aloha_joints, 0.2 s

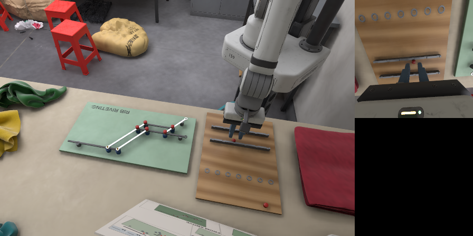R joints -30 35 124 -1 21 -8, 435 215 47, 1 0 -100, 63 -78 0, 20. Torso joints 525. Base. Camera 869 408 650, -42 -47 -77, -76 65 2
[-0.524, 0.611, 2.156, -0.010, 0.369, -0.144, 0.18, 0.525, 0.000, 0.000, 0.000]

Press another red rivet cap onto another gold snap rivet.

[-0.524, 0.621, 2.154, -0.010, 0.361, -0.144, 0.18, 0.525, 0.000, 0.000, 0.000]
